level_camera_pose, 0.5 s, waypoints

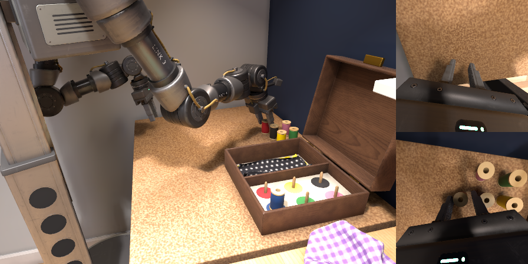R 229 417 903, 31 93 21, 56 0 -83, 43. L -199 389 961, 24 97 -4, -15 0 -99, 31. Camera 461, -3 44 90, 100 6 0
R557604476531593521556500417043 L450597490524597496485500401031

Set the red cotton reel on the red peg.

R557604476531593521556500417001 L450597490524597497485500401031
